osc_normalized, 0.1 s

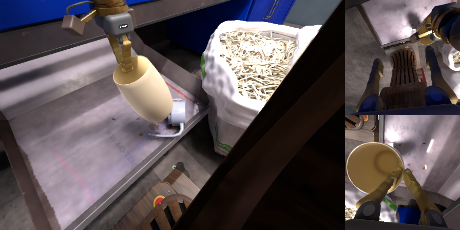R 458 -206 559, 2 0 -100, 100 -7 2, 2. L 423 -82 754, 0 0 -100, 0 -100 0, 100. Camera 137 -55 755, 44 -46 -77, -71 -70 1

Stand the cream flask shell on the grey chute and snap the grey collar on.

[0.012, 0.109, -0.099, 0.084, -0.053, 0.043, 1.00, 0.000, 0.000, 0.000, 0.000, 0.000, 0.000, -1.00]
